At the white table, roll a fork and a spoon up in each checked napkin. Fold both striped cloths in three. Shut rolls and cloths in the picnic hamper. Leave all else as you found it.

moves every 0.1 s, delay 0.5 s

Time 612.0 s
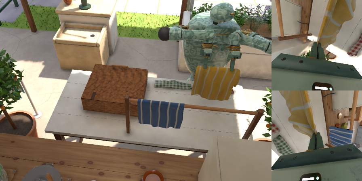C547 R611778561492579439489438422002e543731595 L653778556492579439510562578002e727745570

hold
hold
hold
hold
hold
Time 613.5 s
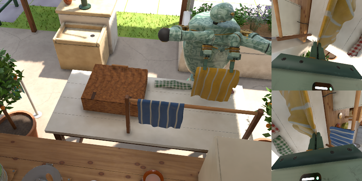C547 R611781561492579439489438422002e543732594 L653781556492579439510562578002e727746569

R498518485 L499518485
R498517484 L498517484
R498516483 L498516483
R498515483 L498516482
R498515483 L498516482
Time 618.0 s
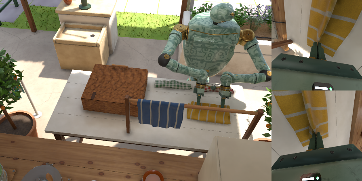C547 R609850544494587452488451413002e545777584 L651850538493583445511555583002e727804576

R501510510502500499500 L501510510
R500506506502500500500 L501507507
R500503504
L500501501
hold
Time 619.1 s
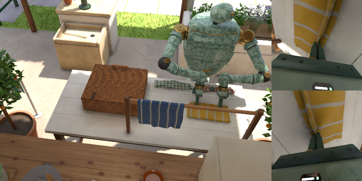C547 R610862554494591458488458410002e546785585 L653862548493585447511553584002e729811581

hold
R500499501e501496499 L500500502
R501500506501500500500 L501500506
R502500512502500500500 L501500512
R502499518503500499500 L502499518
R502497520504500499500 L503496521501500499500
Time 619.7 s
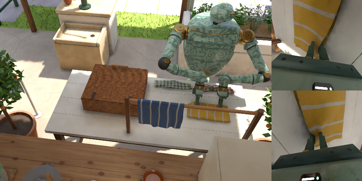C547 R610862554494591458488458410016e546785585 L653862548493585447511553584016e729811581

R502490518504499500500 L503490518
R502483513 L502483513
R501479507501500500500 L501479507501500500500
R500477503 L500477503
R500476501499500500500e499482497 L500476500
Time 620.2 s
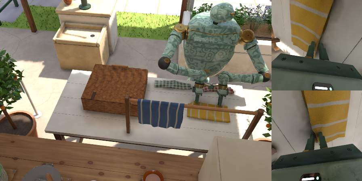C547 R611862559495592461488461409016e546785585 L653862554493585447511553584016e730812583

R500476499498500500500 L500476499
R500476497498500501500 L499476498
R499476497498500501500 L499476496
R499476495498500500500 L499476495
R499477494498500500500 L499477494499500500500
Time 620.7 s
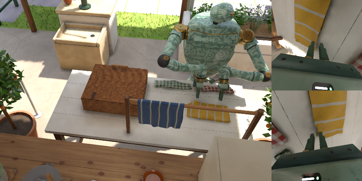C547 R612852564495593464488464408016e545780584 L654852559493586449511552585016e730811582

R499478493498500501500 L499478493
R499480493498500501500 L499480493
R499485494 L499485494
R499491496499500500500 L499490496
R500496498 L500495498
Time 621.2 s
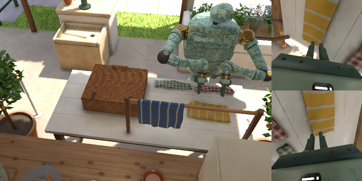C547 R611840562495592461488460409016e544771584 L654840557493586449511552585016e729805577

hold
R500499500
hold
R500498499500500500540 L499498500499500500540
R498490495498500500540 L498490495498500500540
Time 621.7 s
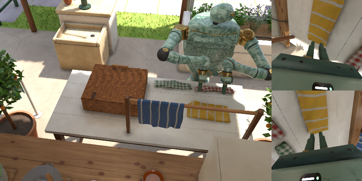C547 R611830559494591458488458410016e543765584 L653830553493585448511552584016e727799573

R496480490496500500540e497484503 L496479489498500500540
R493470483494500501540 L493469482496500501540
R491463477493500501540 L491462476495500501540
R491460473492500501524 L490459473495500501517e489480490
R490461470492500501500 L489460471494500501500e488484492
R490463469492500501500 L489463469494500501500e487486493
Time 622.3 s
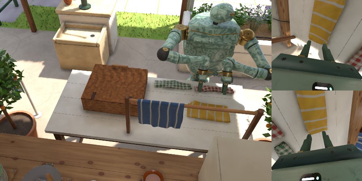C547 R611828558494590457488457411052e543764584 L653829552493584447511554584055e727797572

R489464467492500501500 L490465467494500501500e486488493
R489466465492500501500 L489466465494500501500e485491494
R489468463492500501500 L489467463494500501500
R489469462492500501500 L489469462494500501500
R489471462493500501500 L489472462494500501500
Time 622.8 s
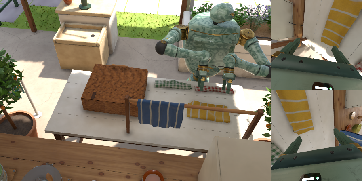C547 R606809545493584446489445417110e539752588 L648809539492579440510561579110e722786566

R489473460493500500500 L488474461494501501500
R490474459492500500500 L488475460493501501500
R490477459493500501500 L489478461494500501500
R490480462494500501500 L490481464494500501500
R493486471495500500500 L492486472495500501500
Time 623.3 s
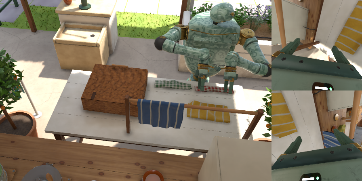C547 R600791525492575435490434425110e538746590 L642791519491573432509568572110e713780563

R496492482496500500500 L495492482
R498496492 L498496492
L499498498
hold
L500500501499500500500
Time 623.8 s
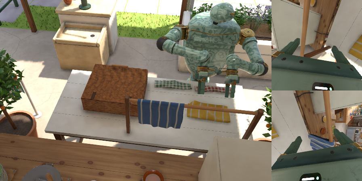C547 R594778503491567426491426434110e542746588 L636779498490566426509575566110e702775561

hold
hold
hold
B500495500
B500487500
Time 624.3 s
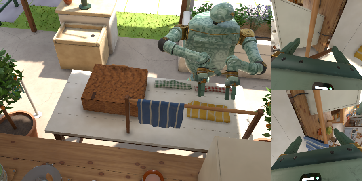C547 R592775498491564424492424436110e543747587 L634776492490565424508576564110e699774561

B500478500
B500469500
B500461500
B501455500
B501450500
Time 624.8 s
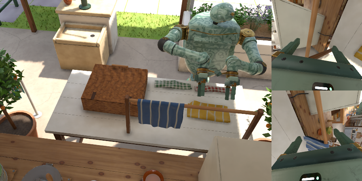C547 R592775498490564424492424436110e542747587 L634777493490564424508577564110e698774561

B500446500
B500444500
B501443500
B501443500
B500445500
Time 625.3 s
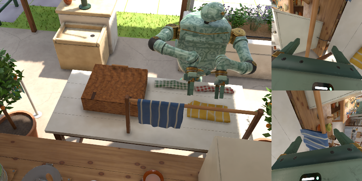C547 R574775500490564424492423436110e524747589 L616777495490564424508577563110e681774563

B500449500
B500454500
B500461500
B501468500
B501476500
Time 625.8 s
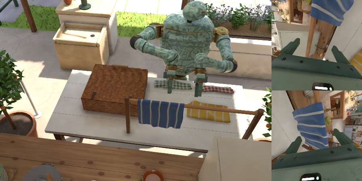C547 R543775503491564424492424436110e494747593 L585777498490564424508577563110e650774566

B500485500
hold
hold
hold
hold
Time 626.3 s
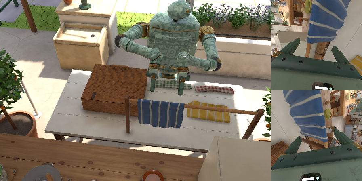C547 R521776506491564424491424436110e470747596 L563776501490564424509577563110e626774569

hold
hold
hold
hold
hold
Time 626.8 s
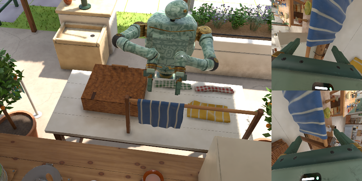C547 R517775507491564424492424436110e467747596 L559777502490564424508577564110e623774570

hold
R499503498 L499502498
R497507495 L498506495
R495512491 L496510492
R495515489 L495512490
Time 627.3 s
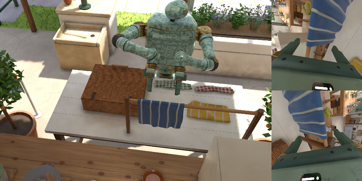C547 R516775507490564424492424436110e467747596 L558777502490564424508577564110e623774570

R496515488 L496514489
R498515487 L498514489
R499514487 L499514488
R499513489 L499513488
R499509492 L499510491
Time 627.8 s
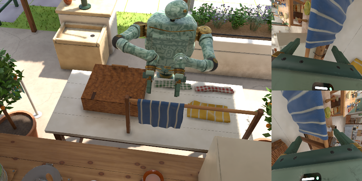C547 R515779504490565424492424436110e467749596 L557779500490564424509577564110e622775570

R499505495 L499505495
R500501498
R500500500 L500500501
hold
hold
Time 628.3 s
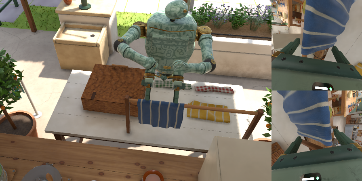C547 R514787497490565424492424436110e470755593 L556787493490564424509577564110e619777570

hold
R500500502
L500500501
R500501502
R500501502 L501501502
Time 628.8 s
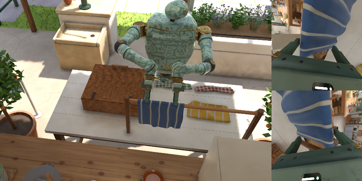C547 R513789496490564424492424436110e470756592 L555789491490564424509577563110e618778570

R500501502
R501501502 L500501501
R500503500 L500502500
R500505498 L500504498
R500506497 L500505496
R500507496 L499506496
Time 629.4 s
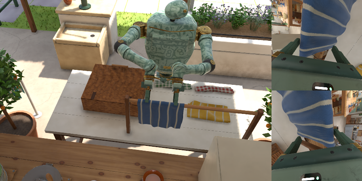C547 R513789496490564424492424436110e470756593 L555789492490564424509577563110e619778570

R499507496 L499506497
R500506496 L499506496
R500506496 L499506496
R500507496 L499506496501500500500
R499506496 L499506496
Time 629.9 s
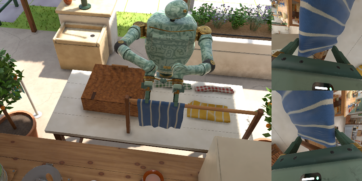C547 R513791495490564424492423437110e470757592 L556791491490564424509577563110e618779570

R499506496 L499506496
R500506496 L499506496
R500506495 L499506495
R500506495 L499506496
R500506496500501500500 L499505496
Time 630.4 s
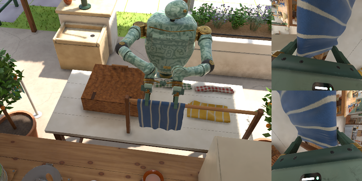C547 R513793493490564424492423437110e472759591 L555793488490564424508577563110e617779571

R500505496 L500505496
R500506496 L500505496
R500506496 L500506496
R499506496 L499506495
R499506496 L499506495
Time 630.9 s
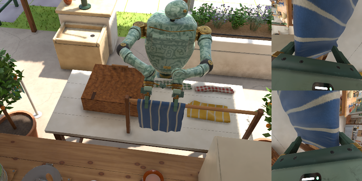C547 R512796490490564424492423436110e474761590 L555796485490564424509577563110e615779571

R500506496 L499505496
hold
hold
R500502501
hold
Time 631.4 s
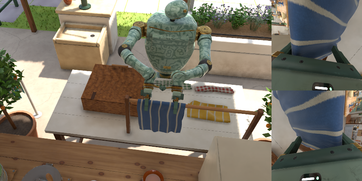C547 R512798487490564424492423437110e477763589 L554798482490564424509577564110e613779571

hold
hold
hold
hold
hold
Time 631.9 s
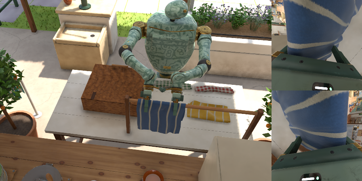C547 R512799486490564424492423437110e478764589 L554799481490564424509577564110e612779571

hold
hold
hold
hold
hold
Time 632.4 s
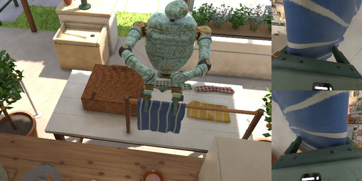C547 R512799486490564424492423436110e478764589 L554799481490564424509576564110e612779571

hold
hold
hold
hold
hold
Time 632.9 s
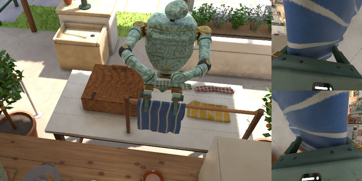C547 R512799486490564424492423436110e478764589 L554799481490564424509576564110e612779571

L500495498499500501500
L500487497497500501500
L502477500494500501500
L504471505491500502500
L504471509489500502500
L504474511489500501500
L502481509489500501500
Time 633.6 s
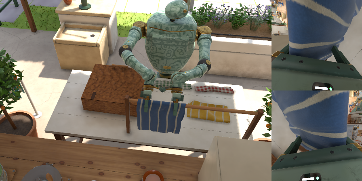C547 R512799486490564424492423436110e478764589 L554798480490564424508577563110e612778571

L501488506490500501500
L501494503492500501500
L500497501495500501500
hold
L500499501499500500500
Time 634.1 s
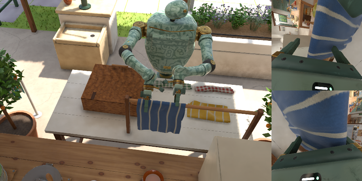C547 R512799486490564424492423436110e478764589 L556784484488549413506587548110e619778570

hold
hold
hold
L499500500500500500460
L499500500500500500460
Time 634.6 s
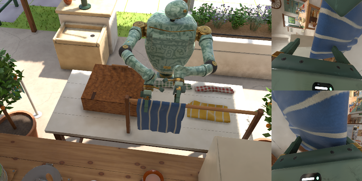C547 R512799486490564424492423436110e478764589 L556782485487539409505592539110e622781571

L500499501500500500460
L501499501500500500460
L500499501500500500470
hold
hold
hold
